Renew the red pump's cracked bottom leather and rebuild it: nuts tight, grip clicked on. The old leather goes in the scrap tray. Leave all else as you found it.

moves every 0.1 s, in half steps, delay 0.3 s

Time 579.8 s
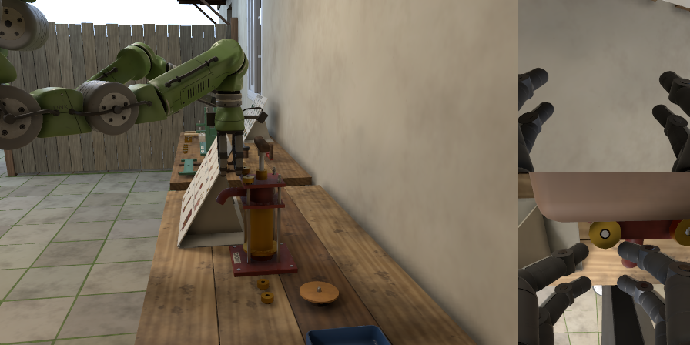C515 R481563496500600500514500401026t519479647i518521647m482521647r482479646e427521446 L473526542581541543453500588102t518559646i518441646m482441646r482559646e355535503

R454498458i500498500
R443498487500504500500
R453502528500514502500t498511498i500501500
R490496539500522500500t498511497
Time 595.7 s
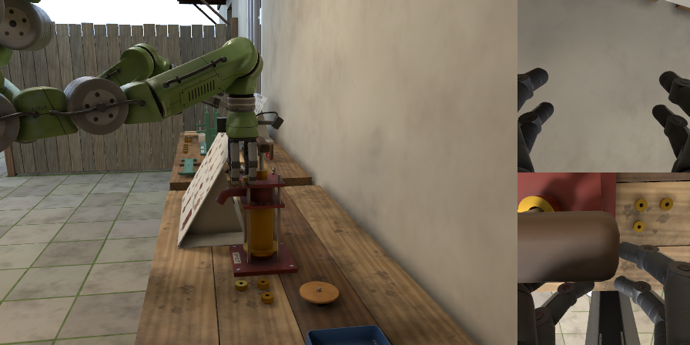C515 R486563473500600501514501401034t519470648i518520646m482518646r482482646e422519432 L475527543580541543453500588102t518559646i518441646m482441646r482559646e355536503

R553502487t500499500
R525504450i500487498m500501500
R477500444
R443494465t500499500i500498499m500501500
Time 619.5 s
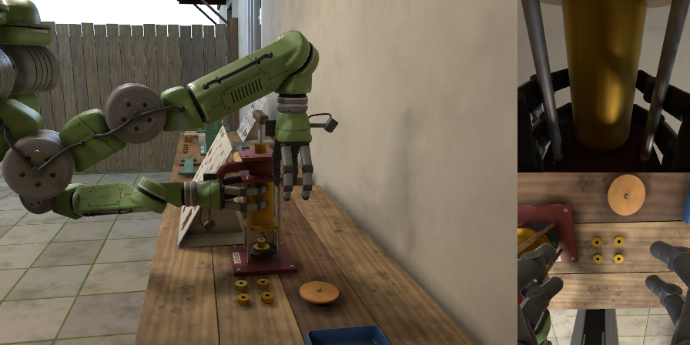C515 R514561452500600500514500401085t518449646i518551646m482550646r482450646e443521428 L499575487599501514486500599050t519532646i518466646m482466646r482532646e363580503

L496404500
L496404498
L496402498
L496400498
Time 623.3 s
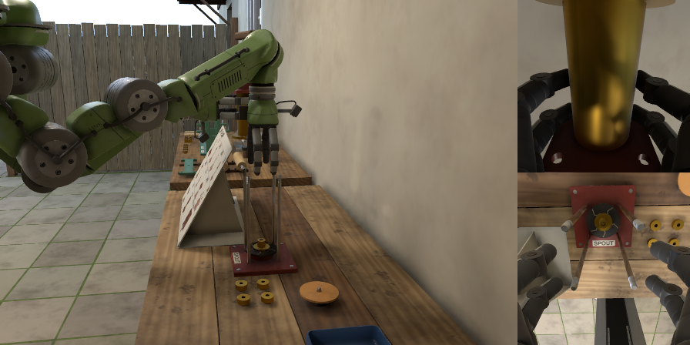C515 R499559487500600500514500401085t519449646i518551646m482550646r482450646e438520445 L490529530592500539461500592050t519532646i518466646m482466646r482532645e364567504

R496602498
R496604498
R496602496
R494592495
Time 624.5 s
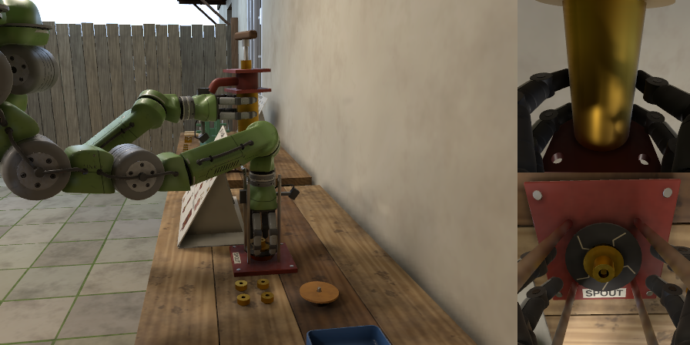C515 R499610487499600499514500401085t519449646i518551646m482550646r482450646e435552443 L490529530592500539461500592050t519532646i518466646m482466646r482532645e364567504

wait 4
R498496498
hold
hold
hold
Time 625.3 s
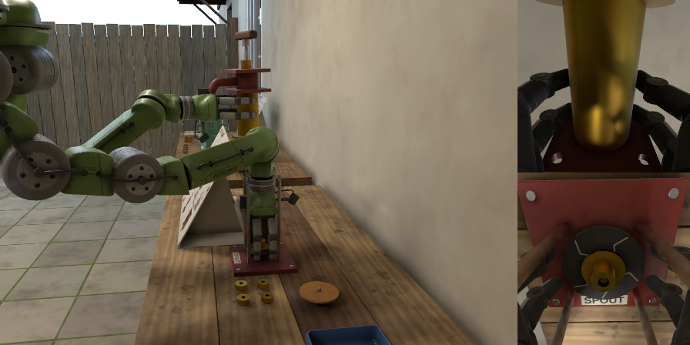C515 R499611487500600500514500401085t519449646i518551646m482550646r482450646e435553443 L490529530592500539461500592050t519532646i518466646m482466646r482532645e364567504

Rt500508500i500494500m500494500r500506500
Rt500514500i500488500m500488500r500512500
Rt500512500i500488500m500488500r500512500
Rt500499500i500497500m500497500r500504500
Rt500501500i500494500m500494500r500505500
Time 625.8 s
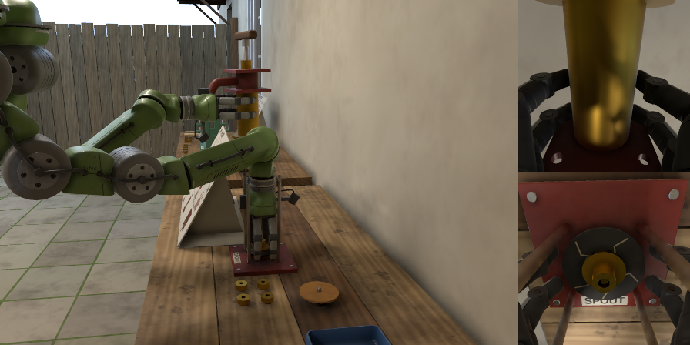C515 R499611487500600500514500401078t519454647i518548646m482548646r482452646e435553443 L490529530592500539461500592050t519532646i518466646m482466646r482532645e364567504

Rt500503500i500493500m500493500r500506500
Rt500508499i500489499m500488499r500512499
Rm500489499
hold
Ri500490499
hold
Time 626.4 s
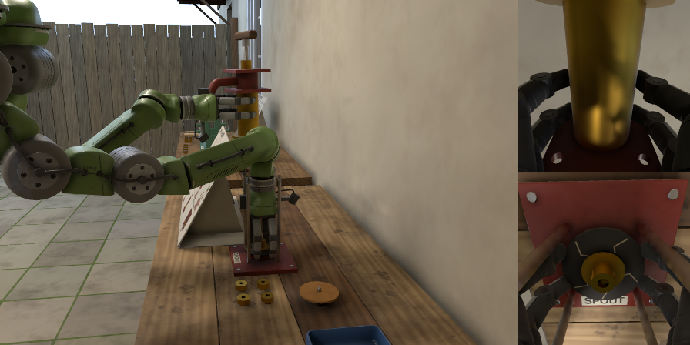C515 R499611487500600500514500401066t519459646i518541647m482541647r482459646e435553443 L490529530592500539461500592050t519532646i518466646m482466646r482532645e364567504

hold
R496482496
R496466496
R496456498
R494454497
R494440497
R496424496
R496404496
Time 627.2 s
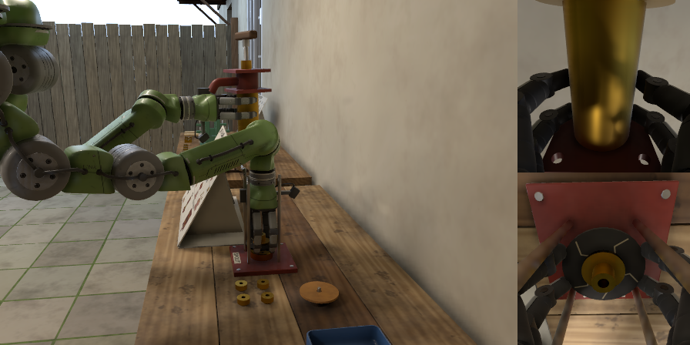C515 R499606487500600500514500401066t519459646i518541647m482541647r482459646e435551443 L490529530592500539461500592050t519532646i518466646m482466646r482532645e364567504

R496392496
R496382498
R496380498500500500500
R496380498
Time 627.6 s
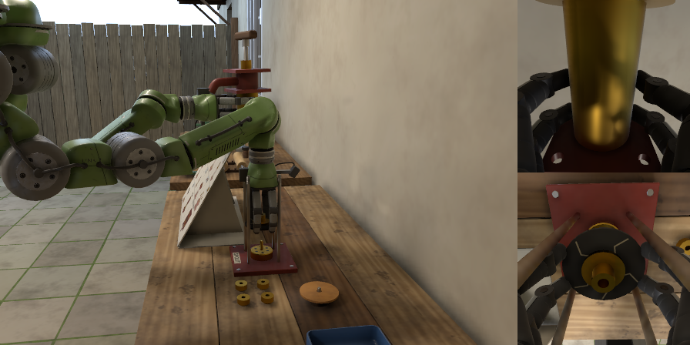C515 R499592487500600500514500401066t519459646i518541647m482541647r482459646e436544444 L490529530592500539461500592050t519532646i518466646m482466646r482532645e364567504

R497386490
R507414463
R521448430
R529476404
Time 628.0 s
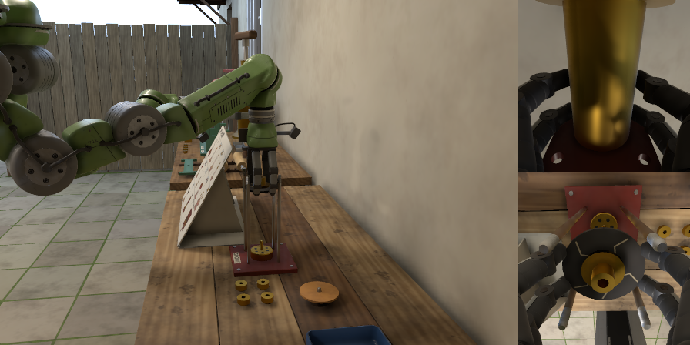C515 R499568487500600500514500401066t519459646i518541647m482541647r482459646e438528445 L490529530592500539461500592050t519532646i518466646m482466646r482532645e364567504

R532492392
R534506391
R534516393
R532530396
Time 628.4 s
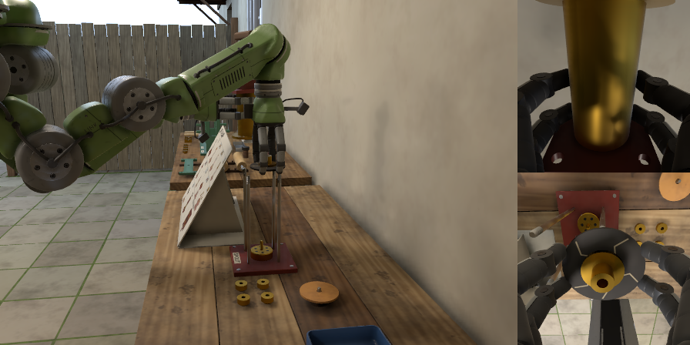C515 R504556476500600500514500401066t519459646i518541647m482541647r482459646e439518439 L490529530592500539461500592050t519532646i518466646m482466646r482532645e364567504

R531542400
R531548402
R531546402
R531548402
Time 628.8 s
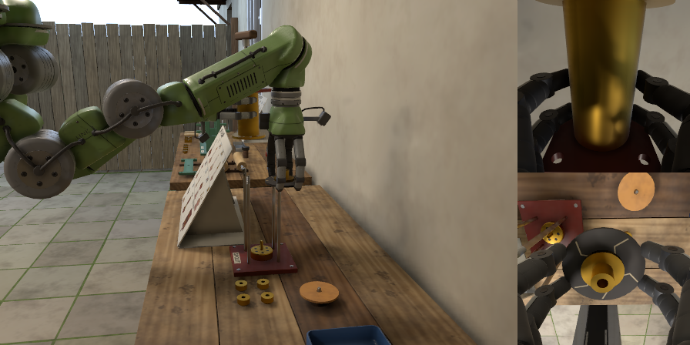C515 R512560454500600501514501401066t519459646i518541647m482541647r482459646e441520429 L490529530592500539461499592050t519532646i518466646m482466646r482532645e364567504

R531546402
R531546402
R531546404
R531546404
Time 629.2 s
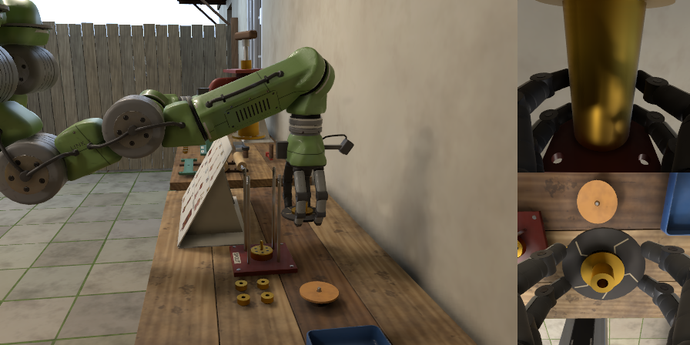C515 R519570434499600500515500401066t519459646i518541647m482541647r482459646e445527420 L490529530592500539461499592050t519532646i518466646m482466646r482532645e364567504

R531546402
R531546402
R531546404
R528548410
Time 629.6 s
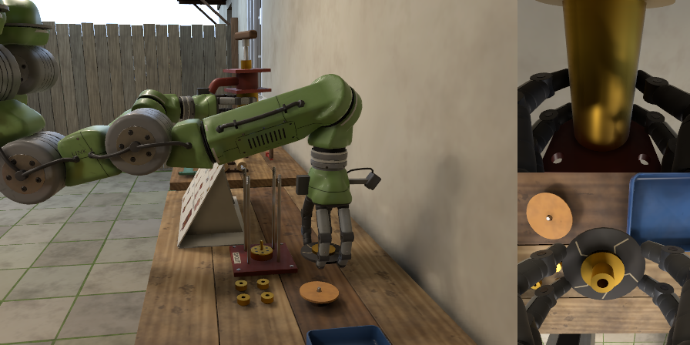C515 R528582411499600500514500401066t519459646i518541647m482541647r482459646e452531409 L490529530592500539461499592050t519532646i518466646m482466646r482532645e364567504

R523548420
R513544441
R505536464
R497518486
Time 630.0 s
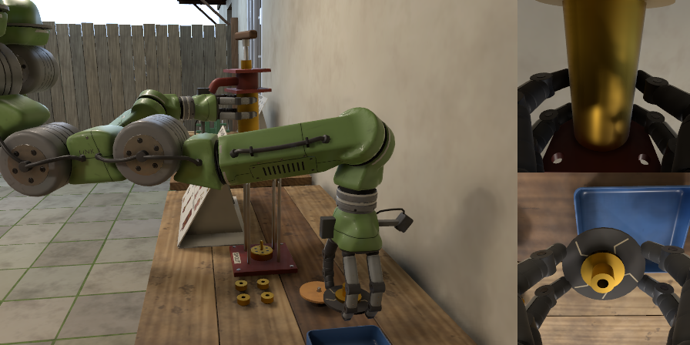C515 R534592394499600500514501401066t519459646i518541647m482541647r482459646e457532402 L490529530592500539461499592050t519532646i518466646m482466646r482532645e364567504

R496502496
hold
hold
hold
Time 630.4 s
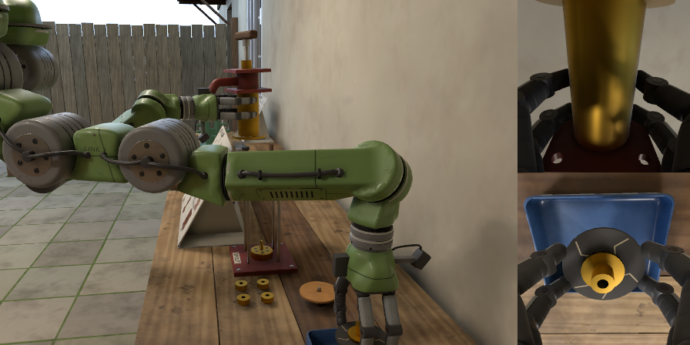C515 R537601385499600500514500401066t519459646i518541647m482541647r482459646e460533397 L490529530592500539461499592050t519532646i518466646m482466646r482532645e364567504

hold
R492494503
hold
hold
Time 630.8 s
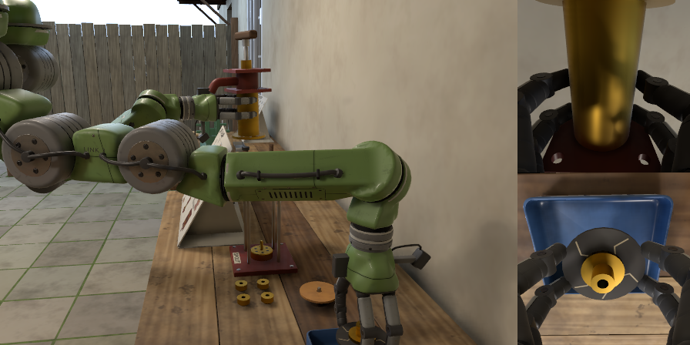C515 R537601385500600500514500401066t519459646i518541647m482541647r482459646e460533397 L490529530592500539461499592050t519532646i518466646m482466646r482532645e364567504

R494496501
hold
hold
R492524503
R491550507
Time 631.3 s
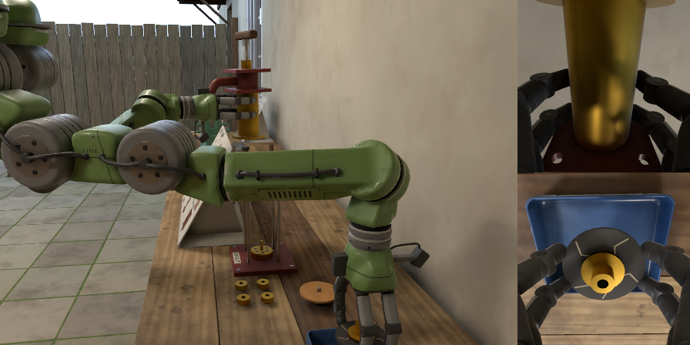C515 R537600386500600500514500401066t519459646i518541647m482541647r482459646e460533397 L490529530592500539461499592050t519532646i518466646m482466646r482532645e364567504

R491560505
R496548502
R494538499500502498500
R494528499
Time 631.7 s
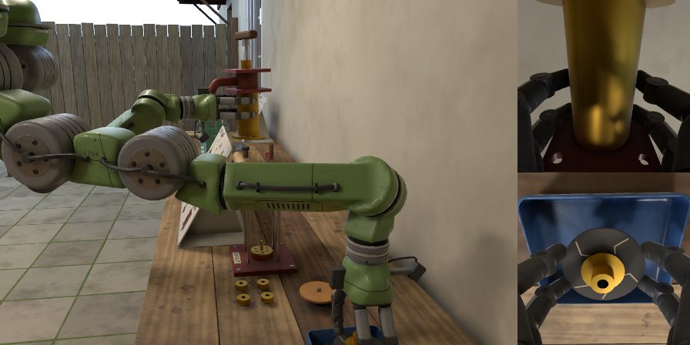C515 R536609387499600500515500401066t519459646i518541647m482541647r482459646e460537398 L490529530592500539461499592050t519532646i518466646m482466646r482532645e364567504

R494512499
R494500499
hold
hold
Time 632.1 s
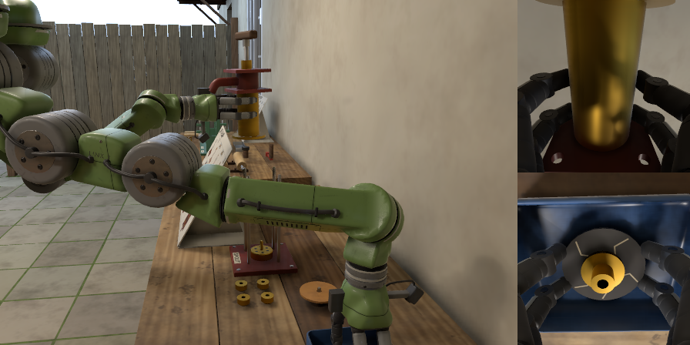C515 R537616387500600500514500401066t519459646i518541646m482541647r482459646e460538398 L490529530592500539461499592050t519532646i518466646m482466646r482532645e364567504

Rt500505499i500492499m500492499r500508499
Rt500502500i500497500m500497500r500503500
Rt500499500i500501500m500501500r500499500
Rt500499500i500501500m500501500r500499500
Rt500498500i500502500m500502500r500498500
Rt500498500i500503500m500503500r500498500
Rt500497500i500504500m500504500r500496500
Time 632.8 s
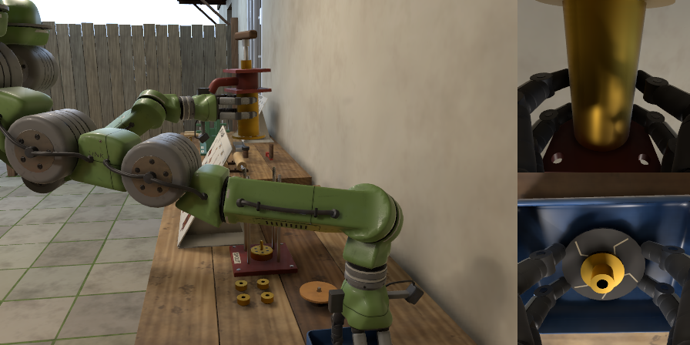C515 R536616387500600500514500401067t519458646i518542646m482542646r482458646e460538398 L490529530592500539461499592050t519532646i518466646m482466646r482532645e364567504

Ri500505500m500505500
Rr500496500
Ri500503500m500504500
hold
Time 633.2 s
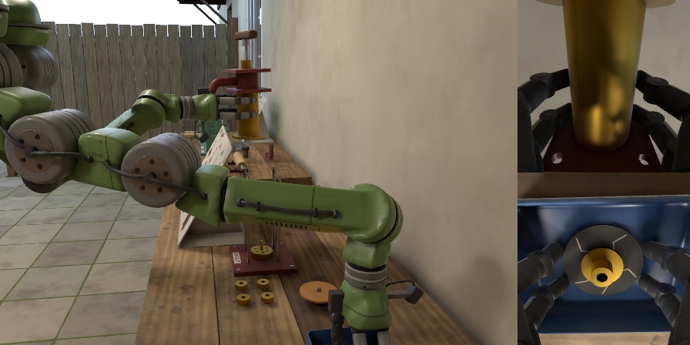C515 R536616387500600500514500401073t519455646i518544646m482544646r482455646e460539398 L490529530592500539461499592050t519532646i518466646m482466646r482532645e364567504

hold
R492490499t500506500i500494500m500494500r500506500
R492484499t500512500i500488500m500488500r500512500
R486482499t500512500i500488500m500488500r500512500
R478488498t500512500i500488500m500488500r500512500
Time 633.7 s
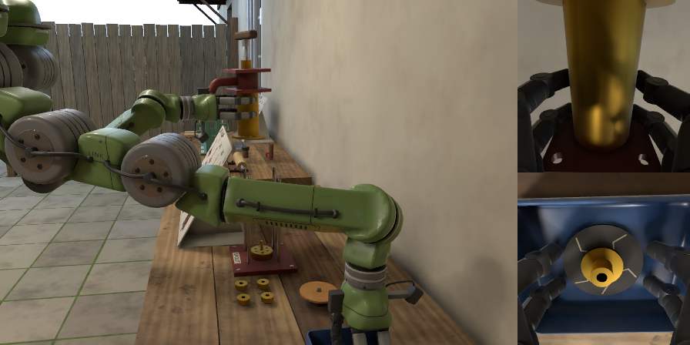C515 R536616387500600500514500401075t519456646i518546646m482547646r482454646e460539398 L490529530592500539461499592050t519532646i518466646m482466646r482532645e364567504

R474494500500498500500t500511500i500488500m500488500r500512500
R476494500t500505500i500489500m500489500r500511500
Rt500504500i500495500m500495500r500505500
R490496499t500501500i500499500m500499500r500501500
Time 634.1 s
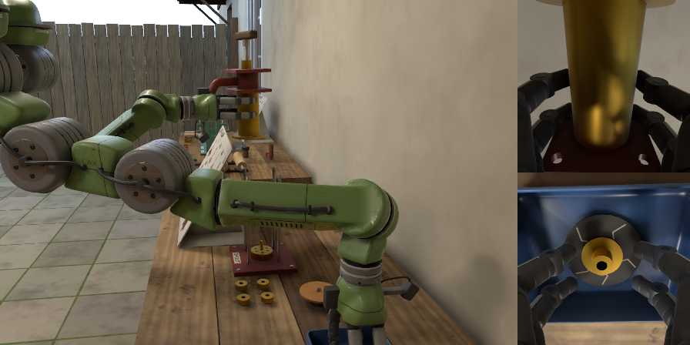C515 R534614387500600500514500401044t519472647i518531646m482532646r482469646e457542398 L490529530592500539461499592050t519532646i518466646m482466646r482532645e364567504

Rt500505499i500496499m500495499r500504499
Rt500501500i500498500m500498500r500502500
Rt500503499i500496499m500496499r500504499
Rt500501501i500500501m500499501r500500501
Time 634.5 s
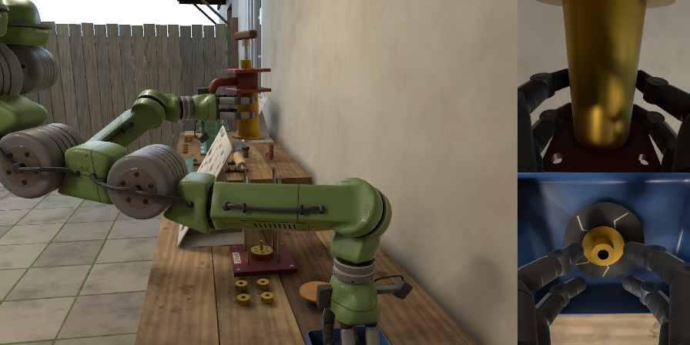C515 R532614387500600500514500401034t519476646i518525646m482526646r482474646e455543398 L490529530592500539461499592050t519532646i518466646m482466646r482532645e364567504

Rt500504501i500496501m500496501r500503501
Rr500503501
Rt500505500i500495500m500495500r500505500
Rt500506500i500494500m500494500r500506500
Rt500501500i500499500m500494500r500505500
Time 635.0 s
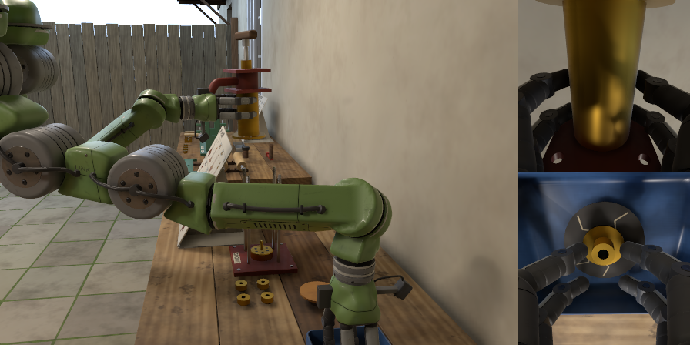C515 R532614387500600500514500401025t519480647i518521647m482521647r482478647e455543398 L490529530592500539461499592050t519532646i518466646m482466646r482532645e364567504

Rt500501499m500494500r500505500
Rm500494500r500506500
Rm500495500r500505500
Rt500506498i500492497m500494497r500505497
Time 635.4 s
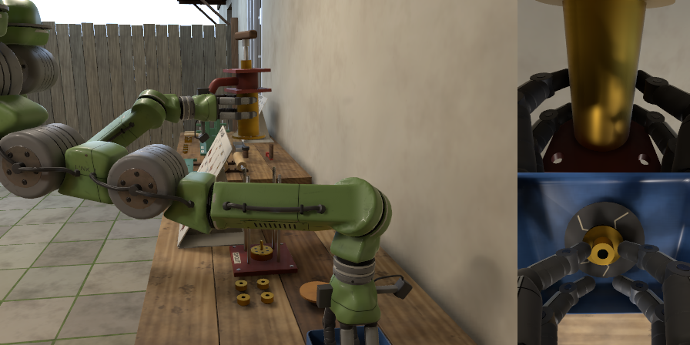C515 R532614387500600500514500401023t519481648i518521648m482515647r482484647e455543398 L490529530592500539461499592050t519532646i518466646m482466646r482532645e364567504

Rt500513495i500482493m500486493r500513493
Rt500519492i500472488m500479488r500521489
Rt500521491i500471486m500481489r500519490
R494492499m500483490
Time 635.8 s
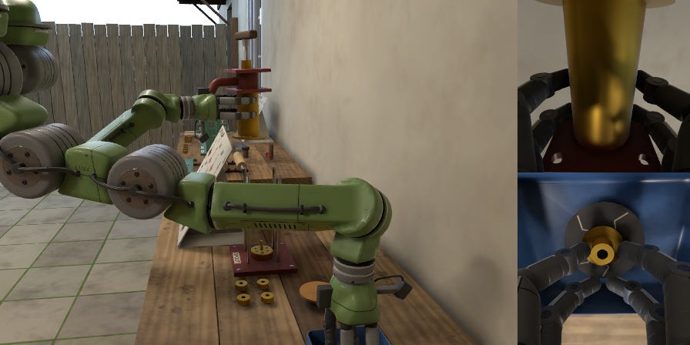C515 R532614387500600500514500401024t519481647i518521647m482508645r482491645e455543398 L490529530592500539461499592050t519532646i518466646m482466646r482532645e364567504

R494470499
R496446504i500471487m500483491
R493436528
R487444557
R482464583
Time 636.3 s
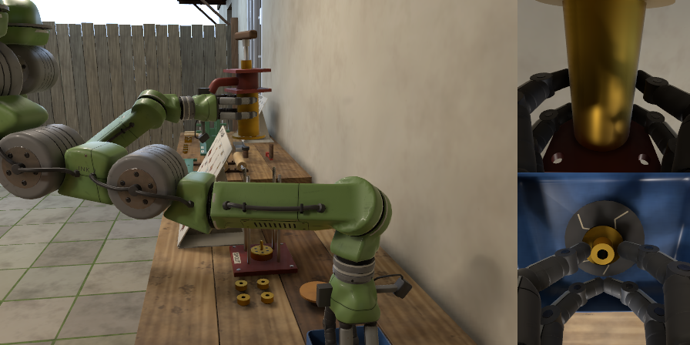C515 R532611387500600500515500401023t519481647i518521647m482505643r482494643e455542398 L490529530592500539461499592050t519532646i518466646m482466646r482532645e364567504

R479484600
R478496608
R480496609
R480496607
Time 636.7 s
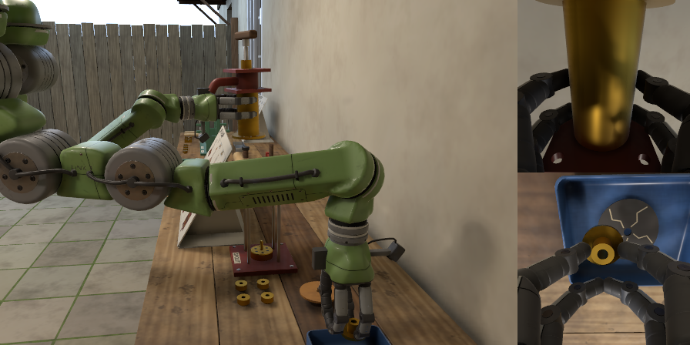C515 R531602397501600500514500401023t519481647i518521647m482505643r482494643e452541403 L490529530592500539461499592050t519532646i518466646m482466646r482532645e364567504

R478496604
R480496603
R481498593
R486510565
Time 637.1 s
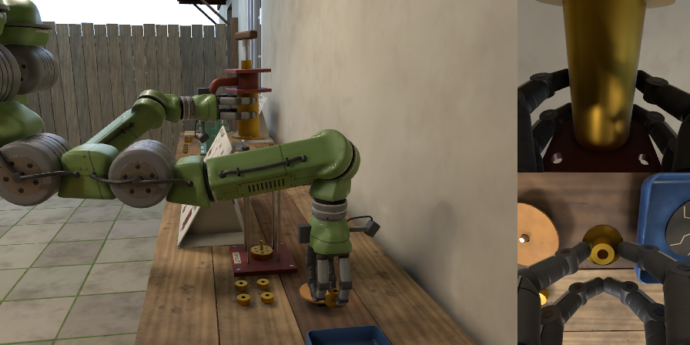C515 R527602422500600500514500401023t519481647i518521647m482505643r482494643e449544416 L490529530592500539461499592050t519532646i518466646m482466646r482532645e364567504

R491520533
R493514509
hold
R496496498
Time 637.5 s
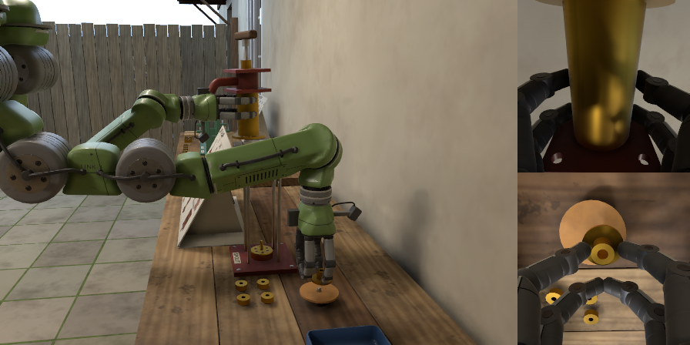C515 R524603438500600500514500401023t519481647i518521647m482505643r482494643e448545422 L490529530592500539461500592050t519532646i518466646m482466646r482532645e364567504

hold
hold
hold
hold
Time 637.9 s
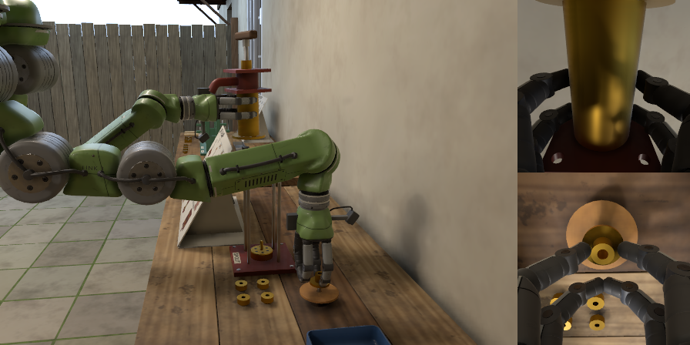C515 R524605440500600500514500401023t519481647i518521647m482505643r482494643e448546423 L490529530592500539461499592050t519532646i518466646m482466646r482532645e364567504

hold
R496496496
hold
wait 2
R494500499
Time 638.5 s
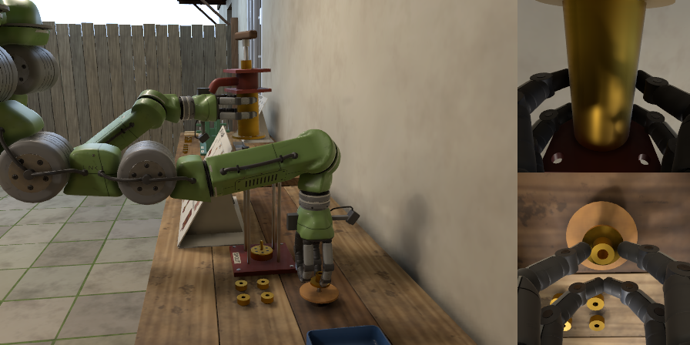C515 R524605440500600500514500401023t519481647i518521647m482505643r482494643e448546423 L490529530592500539461499592050t519532646i518466646m482466646r482532645e364567504

R492504499
R492506499
R494506499
R494508499
R496508500
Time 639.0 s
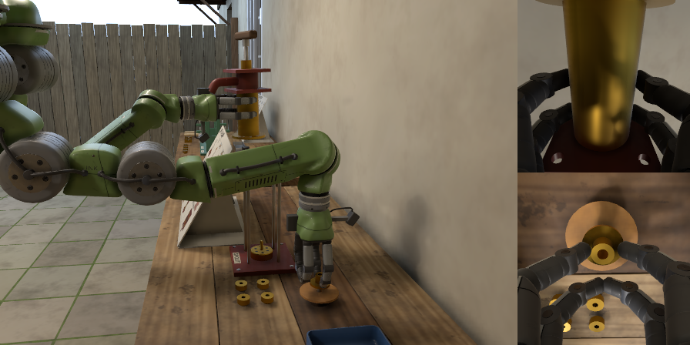C515 R524606440500600500514500401023t519481647i518521647m482505643r482494643e448547423 L490529530592500539461499592050t519532646i518466646m482466646r482532645e364567504

R496508498
R496508498
R494506497
hold
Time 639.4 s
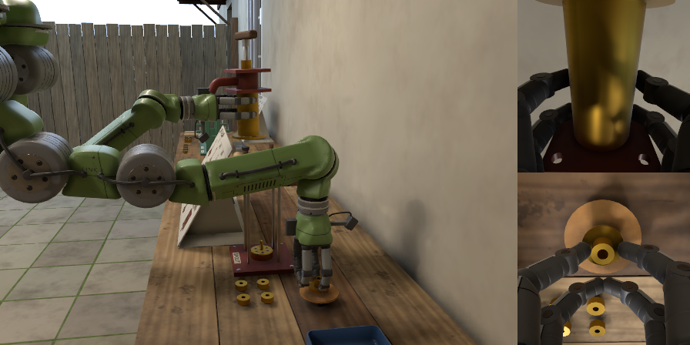C515 R524609440500600500515500401023t519481647i518521647m482505643r482494643e448548423 L490529530592500539461499592050t519532646i518466646m482466646r482532645e364567504

R496496498
R496496498
hold
hold
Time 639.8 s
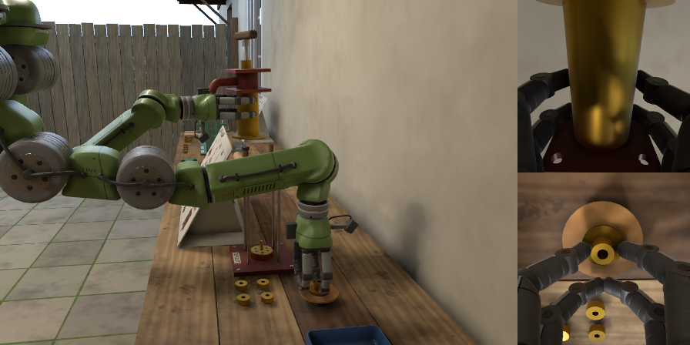C515 R524610440500600500514500401023t519481647i518521647m482505643r482494643e448548423 L490529530592500539461500592050t519532646i518466646m482466646r482532645e364567504

hold
L494490497
Rt500518492i500473488m500486492r500514493
Rt500502498i500490496m500504501r500496501
Rt500480500i500516500m500531504r500469504
Rt500470500i500529499m500544503r500457503
Rt500472500i500531500
Rt500486499i500518499m500521499r500480499
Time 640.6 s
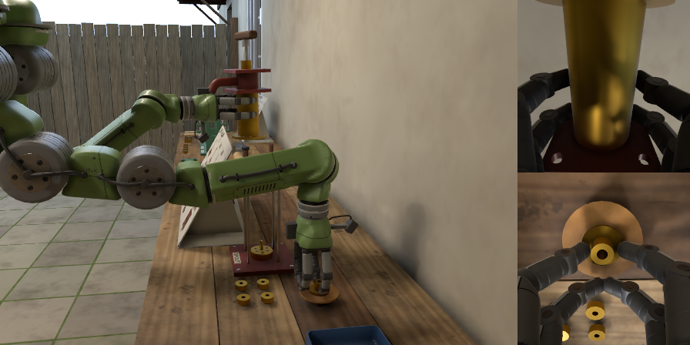C515 R524610440500600500514500401024t519480647i518520647m482507644r482492644e448548423 L490529530592500539461499592050t519532646i518466646m482466646r482532645e364567504

hold
R496496498500502500500
R498498498
R506498501
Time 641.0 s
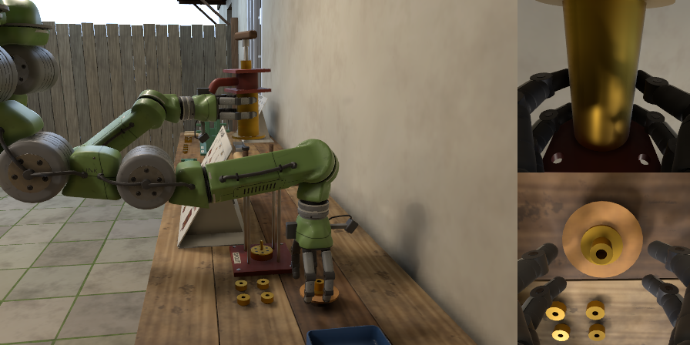C515 R524610440500600500514500401083t519450646i518549647m482548647r482452647e448548423 L490529530592500539461499592050t519532646i518466646m482466646r482532645e364567504

R512496501
R514496501
R512500501
R508506501
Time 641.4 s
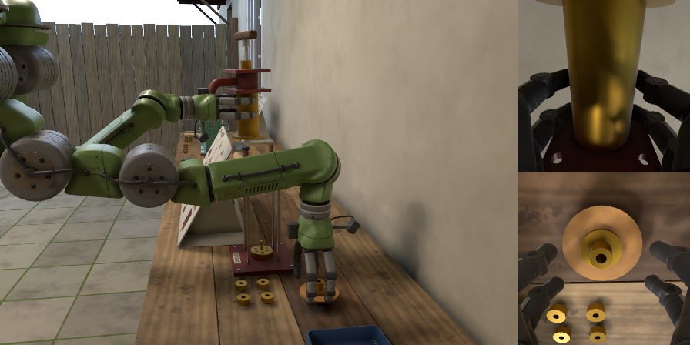C515 R525610440500600500514500401084t519450646i518550646m482550647r482451646e449548423 L490529530592500539461499592050t519532646i518466646m482466646r482532645e364567504

R500510500
R496514498
R496512498
hold
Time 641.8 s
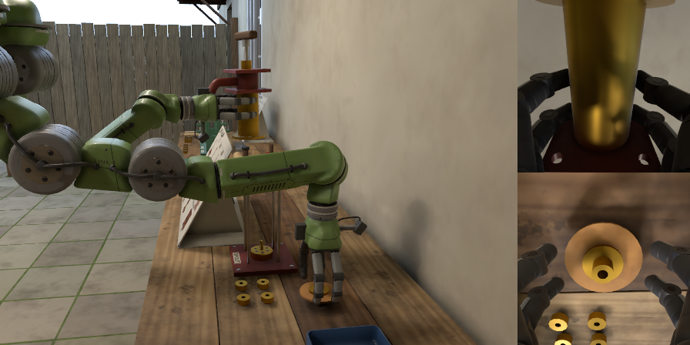C515 R528611441499600500514500401084t519450646i518550646m482550647r482451646e452545424 L490529530592500539461499592050t519532646i518466646m482466646r482532645e364567504

hold
hold
R494496497t500504500i500498500m500498500r500502500
Rt500509500i500492500m500493500r500508500
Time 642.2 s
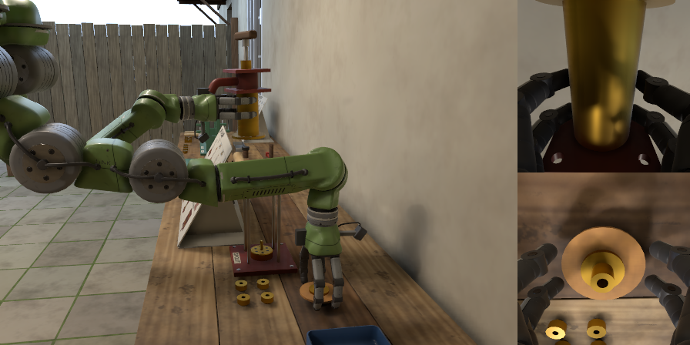C515 R528614441500600500514500401084t519450646i518550646m482550647r482451646e453546424 L490529530592500539461499592050t519532646i518466646m482466646r482532645e364567504

Rt500512500i500487500m500488500r500512500
Rt500502500i500496500m500496500r500504500
Rt500503500i500494500m500494500r500506500
Rt500504500i500493500m500493500r500507500
Rt500508499i500489499m500489499r500511499
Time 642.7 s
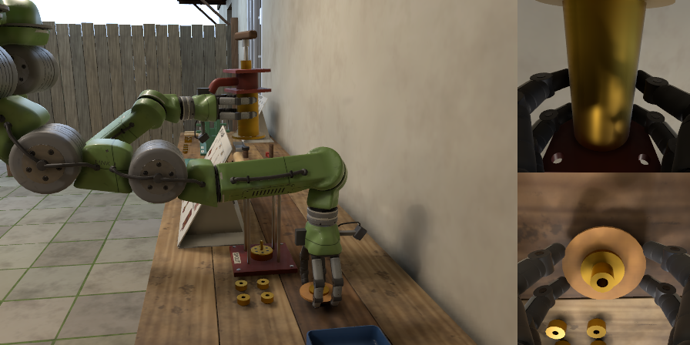C515 R528614441500600500514500401068t519459646i518542646m482542647r482458646e452546424 L490529530592500539461499592050t519532646i518466646m482466646r482532645e364567504

Rt500508499i500489499m500489499r500511499
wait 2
R494478497
R494460499
R492446503
R487440507
R478426516
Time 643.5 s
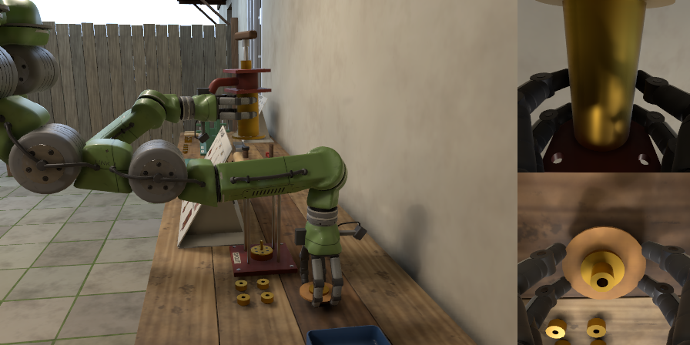C515 R528613441500600500514500401066t519459646i518542646m482541647r482459646e452546424 L490529530592500539461499592050t519532646i518466646m482466646r482532645e364567504

R472412525
R465402531
R463396531
R463394531
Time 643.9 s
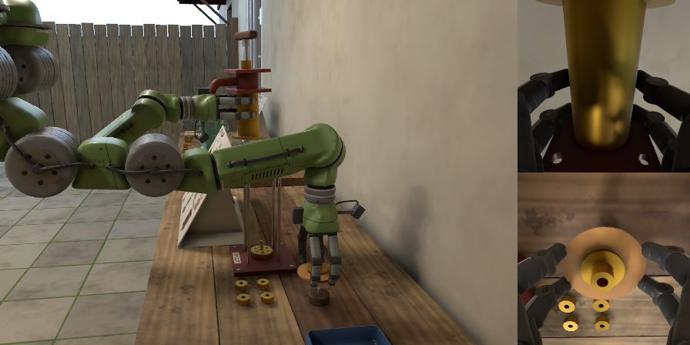C515 R527601443500600500514500401066t519459646i518542646m482541647r482459646e450543424 L490529530592500539461499592050t519532646i518466646m482466646r482532645e364567504

R465394533
R465394533
R463396535
R459412548
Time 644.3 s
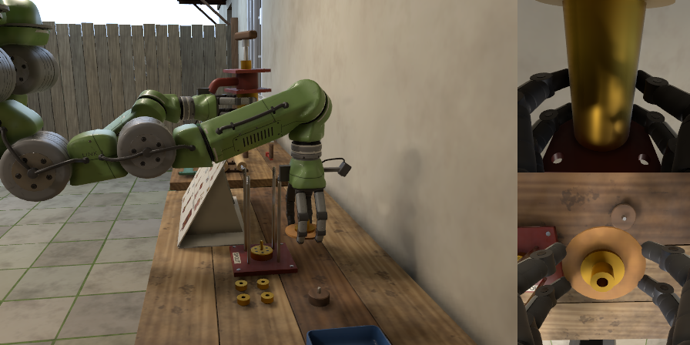C515 R519578450501600500514500401066t519459646i518542646m482541647r482459646e446531428 L490529530592500539461500592050t519532646i518466646m482466646r482532645e364567504

R454430566
R450460584
R451482596
R451496598
